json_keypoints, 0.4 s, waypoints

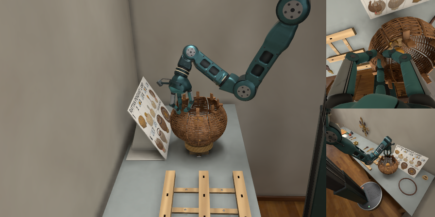R 486 39 252, -3 -2 -100, -51 -86 3, 15, tips 0 -18 152, 13 7 152, -12 7 152. Base. Camera 99 1186 855, 34 -83 -44, -93 -35 -7
{"arm": {"points": [488.8, 41.2, 371.9, 494.5, 53.8, 251.5, 476.9, 23.8, 252.5], "thumb": [0.0, -18.5, 152.0], "index": [12.7, 7.3, 152.5], "middle": [-12.2, 7.0, 152.3]}, "base": [0.0, 0.0, 0.000]}

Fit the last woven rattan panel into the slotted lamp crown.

{"arm": {"points": [488.7, 41.2, 365.1, 491.9, 49.4, 244.8, 479.5, 28.3, 245.5], "thumb": [0.0, -17.0, 151.5], "index": [10.7, 5.8, 151.5], "middle": [-10.2, 5.5, 151.3]}, "base": [-0.1, 0.0, 0.000]}
